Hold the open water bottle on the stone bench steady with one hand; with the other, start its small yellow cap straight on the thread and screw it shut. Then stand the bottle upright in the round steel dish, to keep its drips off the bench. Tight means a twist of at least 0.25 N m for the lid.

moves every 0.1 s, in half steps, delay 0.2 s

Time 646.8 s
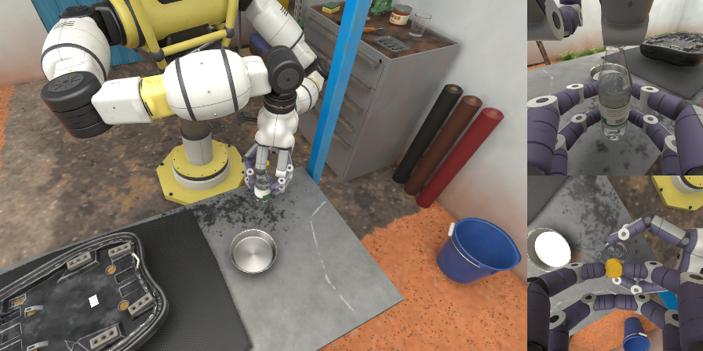C548 R515666405500600500517500599025t529474711i529524710m471510705r471490705e400599387 L508693408477531408403500524049t529536734i529462734m471461734r471537733e577684591

Rt500495500i500504500m500504500r500496500
Rt500488500i500513500m500519503r500481503
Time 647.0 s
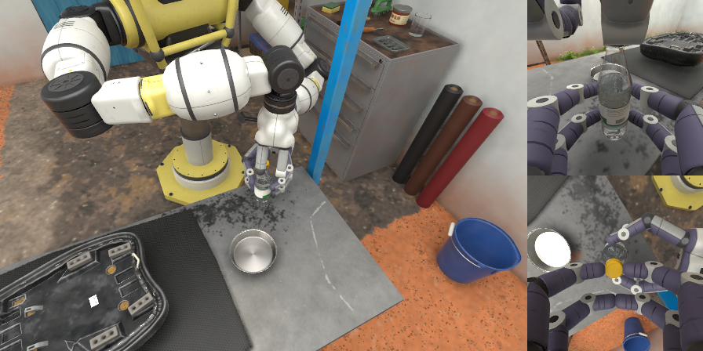C548 R515666405500600500517500599028t529472711i529525711m471512705r471488705e400599387 L508693408477531408403500524049t529536734i529462734m471461734r471537733e577685591

Ri500515500m500520504r500480504
Rt500497500i500508500m500517504r500483504 Li500516495m500518494
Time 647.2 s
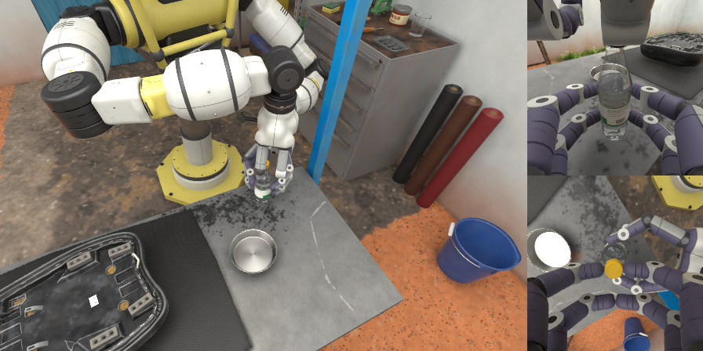C548 R515667405500600500517500598037t529467711i529529711m471516706r471484706e400599387 L508693408477531408403500524049t529536734i529462734m471461734r471537734e577685591

Rt500503500i500500499m500508503
Ri500496500m500504502r500496502
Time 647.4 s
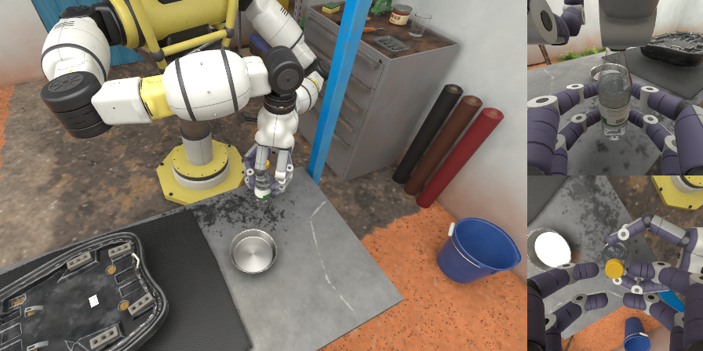C548 R515667405500600500518500598052t529461711i529539711m471531709r471469709e400599387 L508693408478531408403500524049t529536734i529462734m471461734r471537734e576685591

Ri500497500
hold
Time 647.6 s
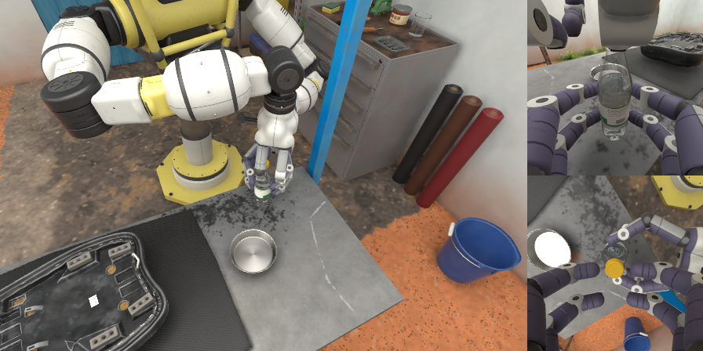C548 R515667405500600500518500598046t529464711i529536710m471533710r471467710e400599387 L508693408478531408403500524049t529537734i529462734m471462734r471538734e576685592

hold
R500486500
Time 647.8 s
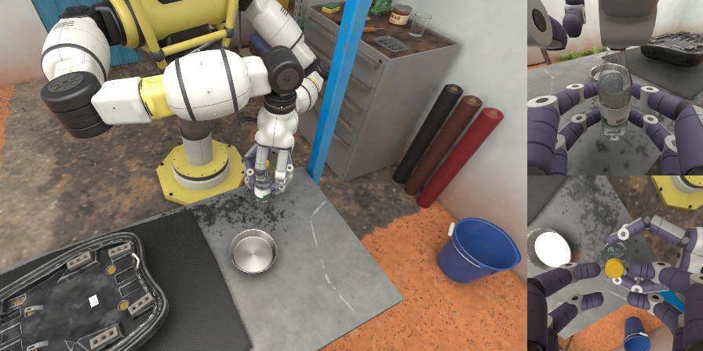C548 R515667405500600500518500598045t529465711i529535711m471534710r471466711e400599387 L508693408478531408403500524049t529537734i529462734m471462734r471538734e576685592

R497470498498498499500
R486446492496496492500
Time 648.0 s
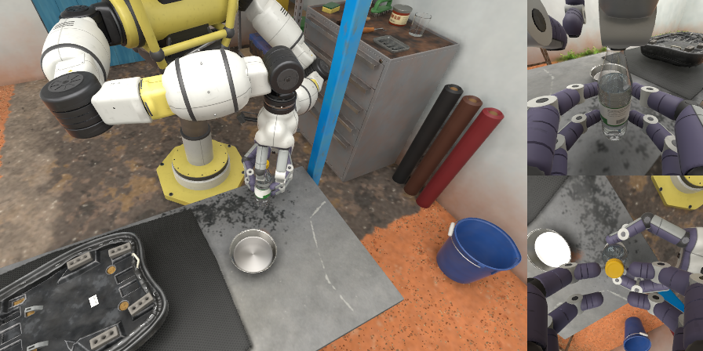C548 R515665405500600500517500598045t529465711i529535711m471534710r471466711e400598387 L508693408478531408403500524049t529537734i529462734m471462734r471538734e576685592

R472430483493492487500
R455422469486486479500
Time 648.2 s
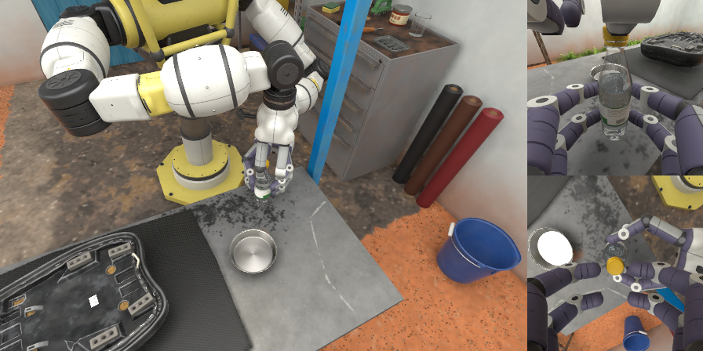C548 R514660405502600499516501599045t529465711i529535711m471534710r471466711e397596386 L508693408478531408403500524049t529537734i529462734m471462734r471538734e576685592

R442424461483480473500
R431434455482478471500
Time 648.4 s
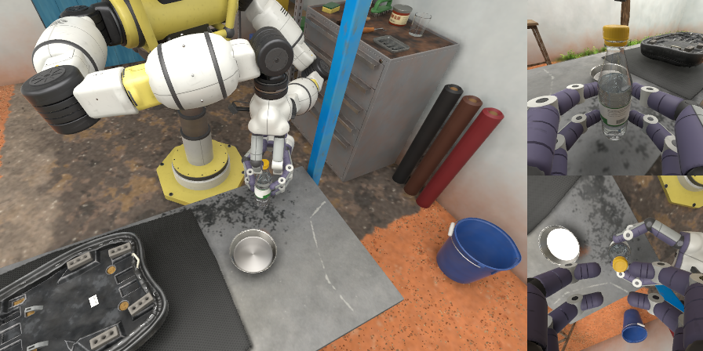C548 R510652401510599494511505599045t529465711i529535711m471534710r471466711e388593384 L508693408477531408403500524049t529537734i529462734m471462734r471538734e576685592

R431446455482478471500 L498498499
R428458453480480471500 L500490497
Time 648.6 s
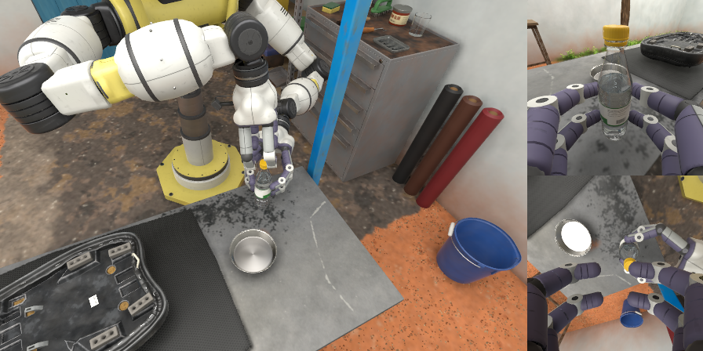C548 R502643395525596486502514599045t529465711i529535711m471534710r471466711e374591380 L508693408477531408403500524049t529537734i529462734m471462734r471538734e577685592

R423464452478480473500 L499480492500498500500
R423472452477482474500 L496464479
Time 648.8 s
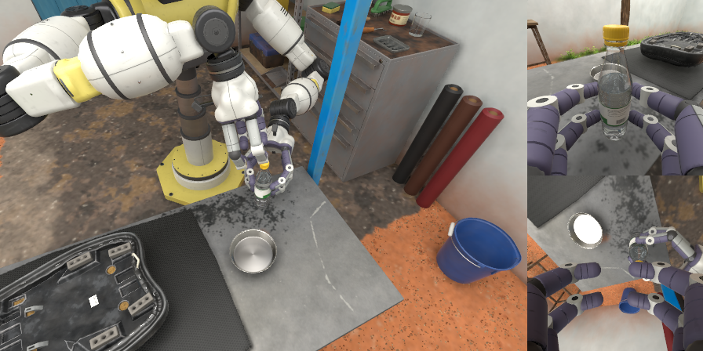C548 R496639391534592481498521598045t529465711i529535711m471534710r471466711e357593378 L508693408477531408403500524049t529537734i529462734m471462734r471538734e577685591

R423476449476482476500e345524512 L495454465500496500500
R428482453477484477500e356522520 L492448445
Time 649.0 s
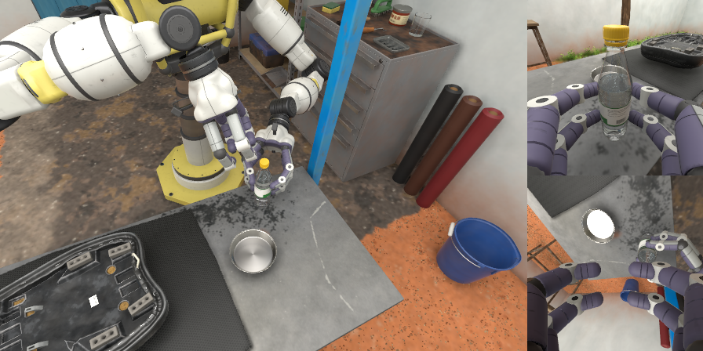C548 R488635386545586476493530595045t529465711i529535711m471534710r471466711e341596378 L508690406478531408403500523049t529537734i529462734m471462734r471538734e576684589

R434488458481486479500e365520528 L490454426500496500500
R445494464484490485500 L488460409498494499500
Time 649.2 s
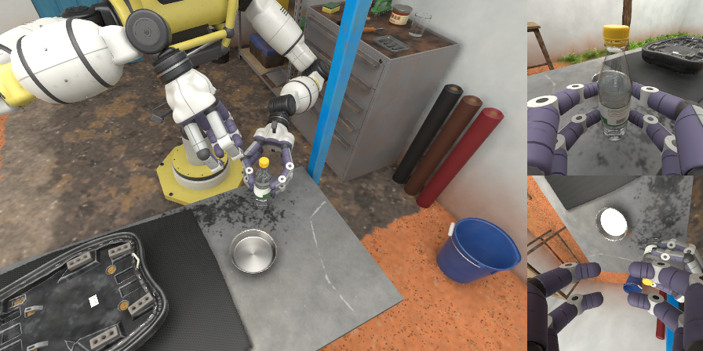C548 R481633380554579471490540591045t529465711i529535711m471534710r471466711e325598380 L507684401479531407402500522049t529537734i529462734m471462734r471538734e575682582

R454498471487492487500 L485468401498494499500
R468500479492496491500 L486478399500494500500
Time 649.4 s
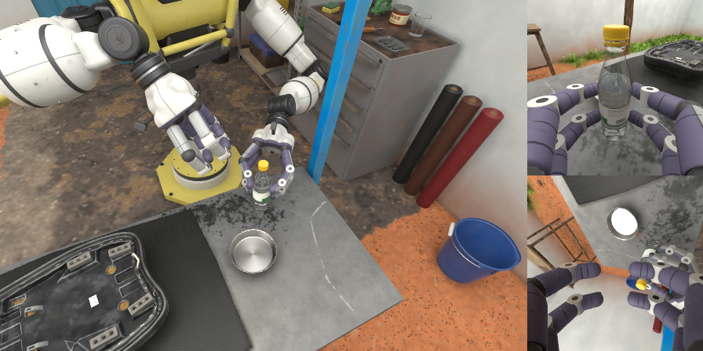C548 R473631375561573468489548587045t529465711i529535711m471534710r471466711e312600384 L505679388481531407402500521049t529537734i529462734m471462734r471538734e572679572

R478500485494498495500 L486486402500494500500
R491498493497498498500 L487498413
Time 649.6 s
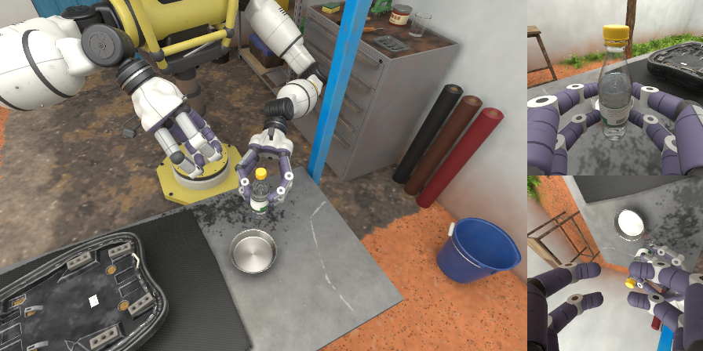C548 R470631373563570467489551585045t529465711i529535711m471534710r471466711e305602386 L504677376482532407402499519049t529537734i529462734m471462734r471538734e568676562

L488506422498496499500
L491516434
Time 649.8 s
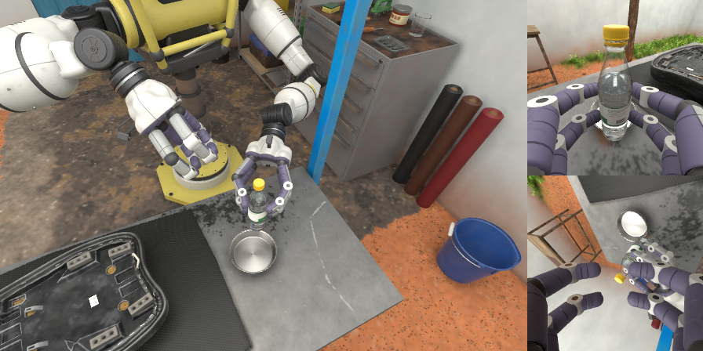C548 R470631373564569466488552585045t529465711i529535711m471534710r471466711e302602387 L503677369482532407402499519049t529537734i529462734m471462734r471538734e563674553

L493522448497496500500
L496526463497496500500
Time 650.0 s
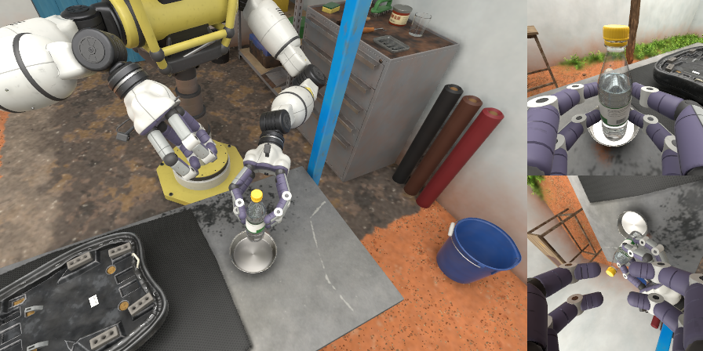C548 R470631372564569467488552585045t529465711i529535711m471534710r471466711e302602387 L501678361483532407402500518049t529537734i529462734m471462734r471538734e559672547

L497528478
L499524492
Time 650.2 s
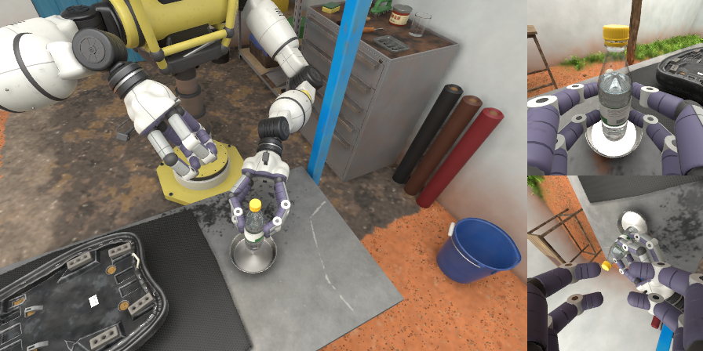C548 R470631372564569466488552585045t529465711i529535711m471534710r471466711e302602387 L501681356484531406401500517049t529537734i529462734m471462734r471538734e555672544

L498518499
L500510500
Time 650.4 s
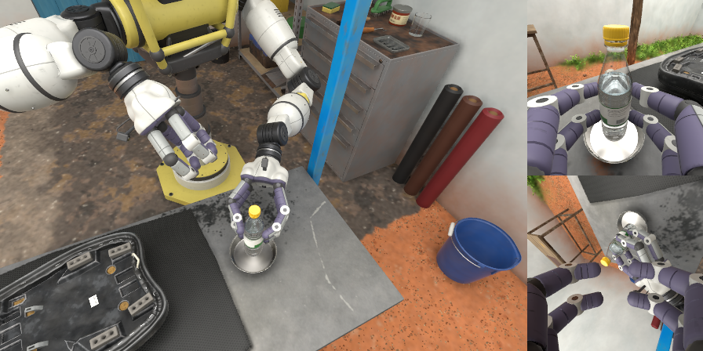C548 R470631372564569466488552585045t529465711i529535711m471534710r471466711e302602387 L501684355484531406401500517049t529537734i529462734m471462734r471538734e554674544

hold
hold
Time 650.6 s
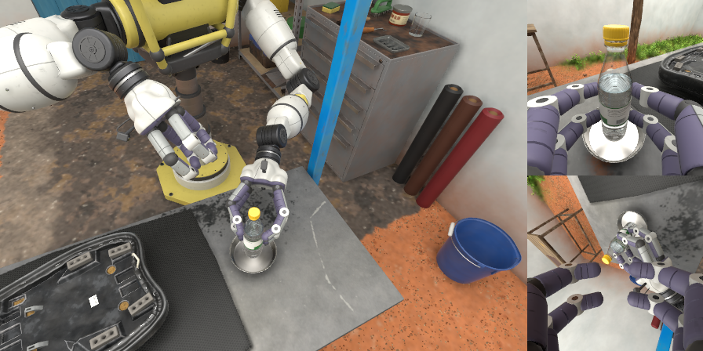C548 R470631372564569467488552585045t529465711i529535711m471534710r471466711e302602387 L500685355484531406401500517049t529537734i529462734m471462734r471538734e553675544

L502498501
hold
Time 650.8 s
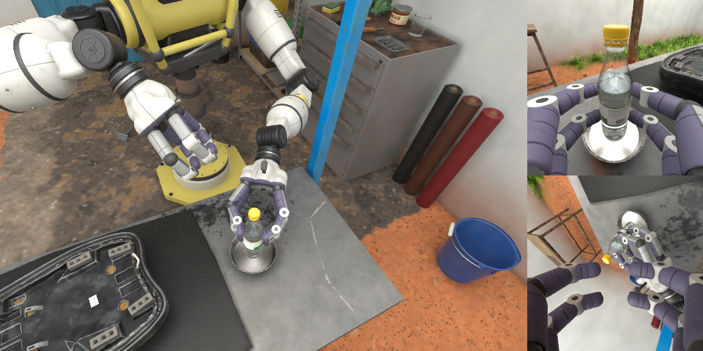C548 R470631373564569467488552585045t529465711i529535711m471534710r471466711e302602387 L501685355484531406401500516049t529537734i529462734m471462734r471538734e553675544

hold
L500500500
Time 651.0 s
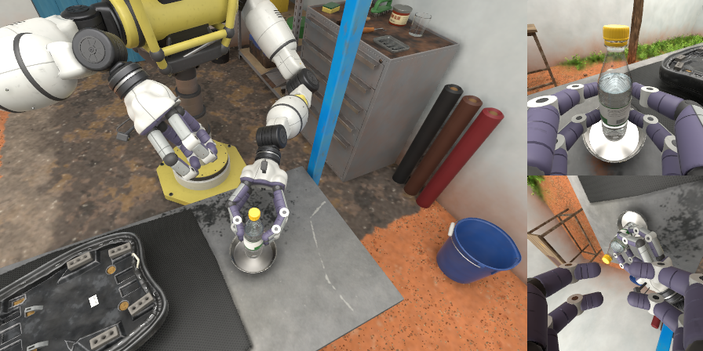C548 R470631372564569467488552585045t529465711i529535711m471534710r471466711e302602387 L501685355484531406401500516049t529537734i529462734m471462734r471538734e553675544

L500506500
L500508500
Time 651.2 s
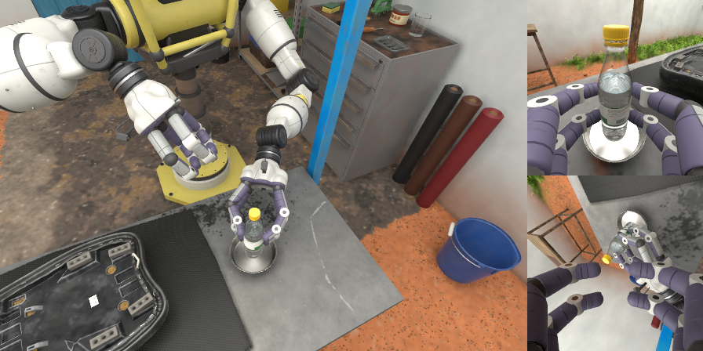C548 R470631373564569467488552585045t529465711i529535711m471534710r471466711e302602387 L501685355484531406401500516049t529537734i529462734m471462734r471538734e553675544

L500510500
L499508502
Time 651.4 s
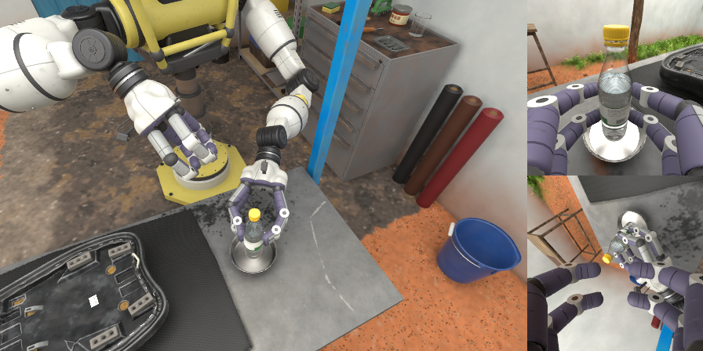C548 R470631372564569467488552585045t529465711i529535711m471534710r471466711e302602387 L501687355484531406401500516049t529537734i529462734m471462734r471538734e553675544

L499510502
L500510500
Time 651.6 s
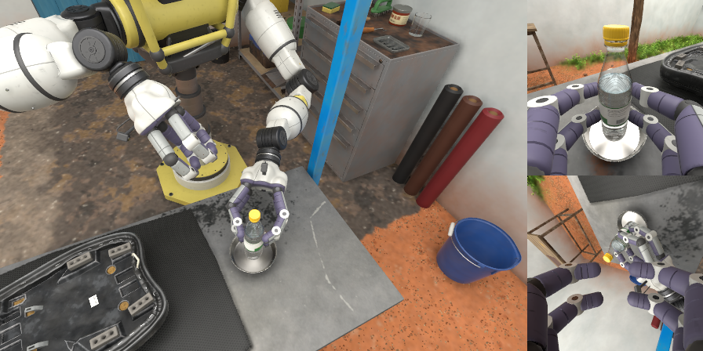C548 R470631372564569467488552585045t529465711i529535711m471534710r471466711e302602387 L501688355484531406401500516049t529537734i529462734m471462734r471538734e552676544

L500510500
L499508502
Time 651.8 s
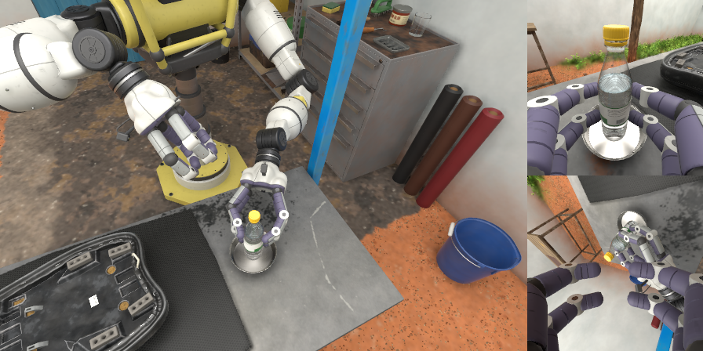C548 R470631373564569467488552585045t529465711i529535711m471534710r471466711e302602387 L501689355484531406401500516049t529537734i529462734m471462734r471538734e552676544

L499508502
L502510501
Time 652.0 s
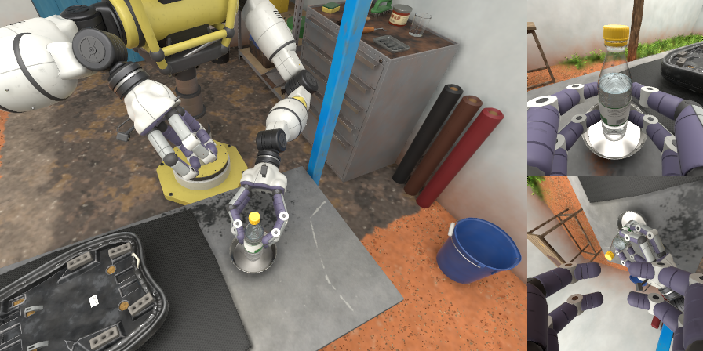C548 R470631373564569467488552585045t529465711i529535711m471534710r471466711e302602387 L501690355484531406401500516049t529537734i529463734m471462734r471538734e552677545

L500498500
Li500514496
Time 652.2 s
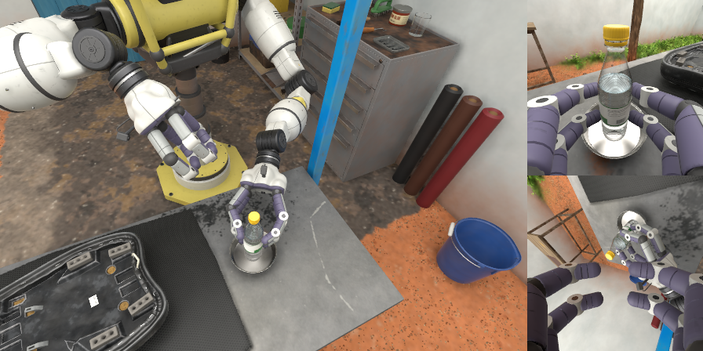C548 R470631373564569466488552585045t529465711i529535711m471534710r471466711e302602387 L501690355484530406401500517049t529537734i529463733m471462734r471538734e551677545

hold
hold
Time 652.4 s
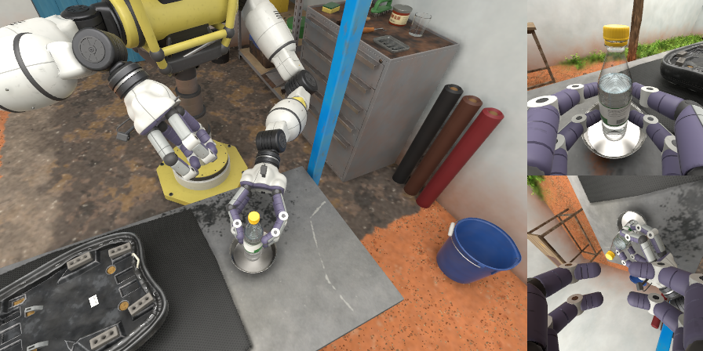C548 R470631372564569467488552585045t529465711i529535711m471534710r471466711e302602387 L501690355484531406401500516049t529537734i529463733m471462734r471538734e551677545

hold
hold
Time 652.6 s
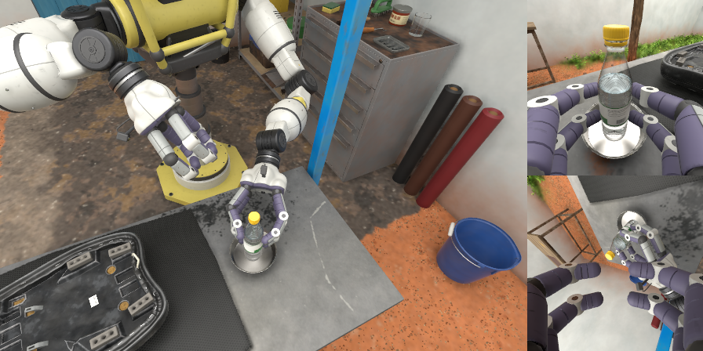C548 R470631373564569467488552585045t529465711i529535711m471534710r471466711e302602387 L501690355484531406401500516049t529537734i529463733m471462734r471538734e551677545

L500500500t500492498i500511498m500513497r500487497
Lt500497499i500504499m500504499r500496499
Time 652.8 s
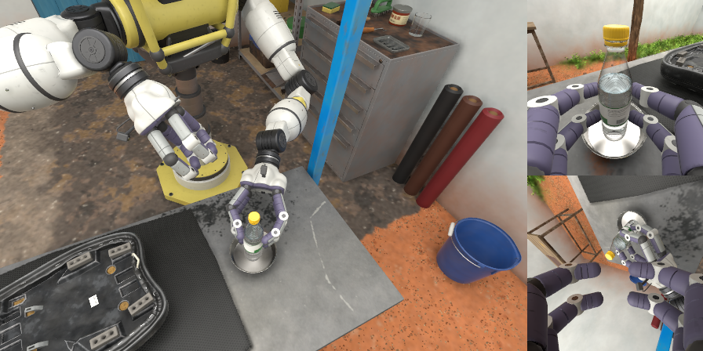C548 R470631373564569467488552585045t529465711i529535711m471534710r471466711e302602387 L501690355484531406401500516049t529537734i529463733m471462734r471538734e551677545

Lt500501500i500499500m500499500r500501500
Lt500503500i500497500m500497500r500503500
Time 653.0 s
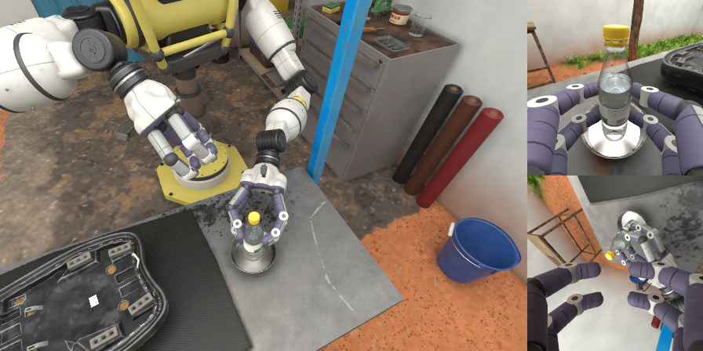C548 R470631373564569467488552585045t529465711i529535711m471534710r471466711e302602387 L501690355484531406401500516050t529537734i529462734m471461734r471538734e551677545

Lt500504500i500496500m500496500r500504500
Lt500515500i500485500m500485500r500515500
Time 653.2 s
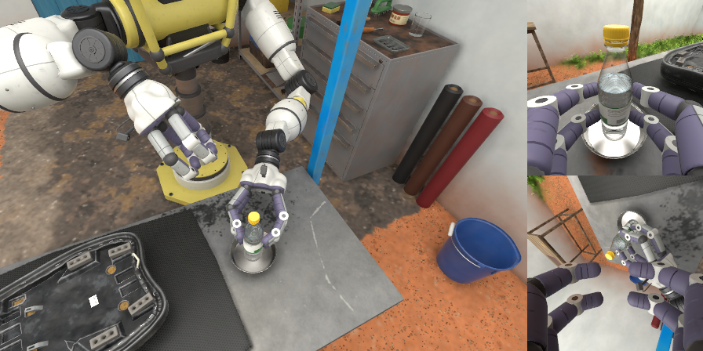C548 R470631373564569467488552585045t529465711i529535711m471534710r471466711e302602387 L501690355484531406401500516054t529539734i529460734m471459734r471540734e551677545

Lt500516500i500484500m500485500
Lt500510500i500490500m500491500r500510500
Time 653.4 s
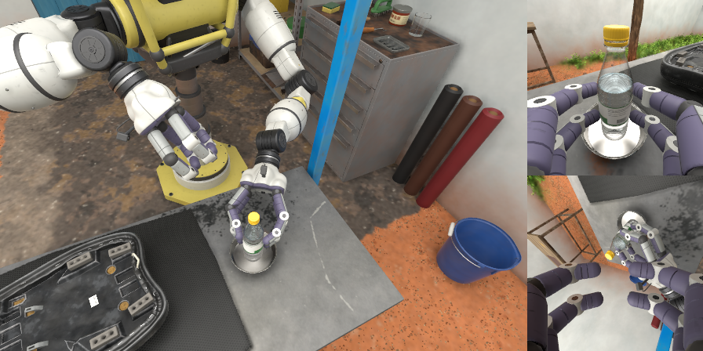C548 R470631373564569467488552585045t529465711i529535711m471534710r471466711e302602387 L501690355484531406401500516063t529544734i529456734m471455734r471544734e551677545

Lr500503500
hold
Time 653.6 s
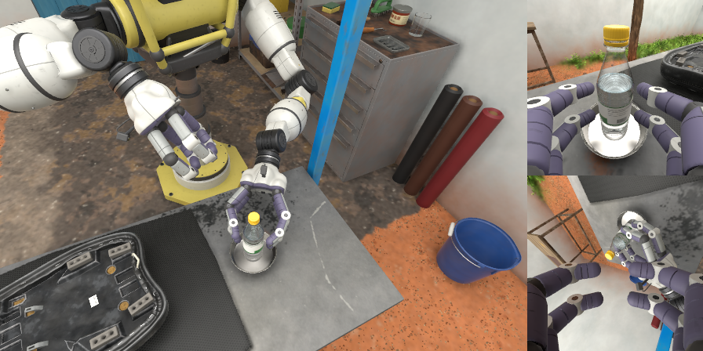C548 R470631373564569467488552585045t529465711i529535711m471534710r471466711e302602387 L501690355484531406401500516084t529555734i529445734m471446734r471554734e551677545

hold
hold
